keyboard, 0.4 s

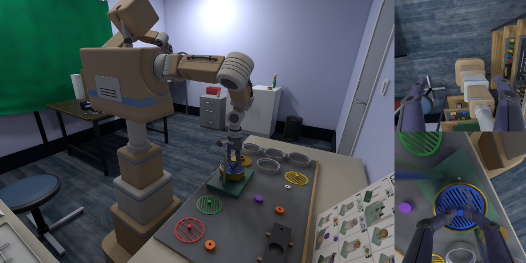R 160 490 778, 0 100 0, -39 0 92, 8, tips 0 -13 145, 0 12 146. L -205 237 1402, 0 100 0, 81 0 -59, 126, tips 0 75 146, 0 -74 147. Base. Camera 590, 0 38 92, 100 0 0

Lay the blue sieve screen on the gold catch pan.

R> d1 r13 z2 thumb 0 -15 6 index 0 21 9
